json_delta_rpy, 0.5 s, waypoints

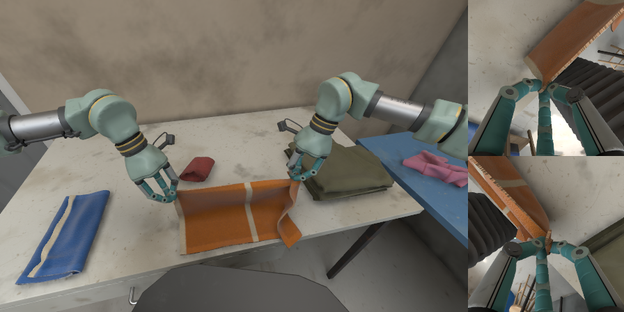R 512 -124 925, -14 23 -96, 54 -80 -27, 2, tips 0 -5 146, 0 13 145, -9 -4 146. L 401 205 925, -11 -35 -93, 18 -93 33, 0, tips 0 3 148, 10 -9 148, -4 -5 148. Base. Head 6 42. Camera 109 10 1346, 74 8 -67, 10 -99 0

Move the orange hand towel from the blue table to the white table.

{"right": {"position": {"x": 61.2, "y": 19.9, "z": -58.5}, "rotation": {"roll": -1.7, "pitch": -1.7, "yaw": 0.6}, "grip": 0.26, "thumb": {"thumb_x": 0.0, "thumb_y": 26.1, "thumb_z": -18.5}, "index": {"index_x": -24.4, "index_y": -26.7, "index_z": -28.0}, "middle": {"middle_x": 34.8, "middle_y": -11.0, "middle_z": -29.1}}, "left": {"position": {"x": 61.2, "y": 21.2, "z": -58.5}, "rotation": {"roll": 0.2, "pitch": 5.8, "yaw": 7.6}, "grip": 0.30, "thumb": {"thumb_x": 0.0, "thumb_y": -30.4, "thumb_z": -22.8}, "index": {"index_x": -34.3, "index_y": 23.7, "index_z": -31.3}, "middle": {"middle_x": 32.3, "middle_y": 21.8, "middle_z": -33.0}}}
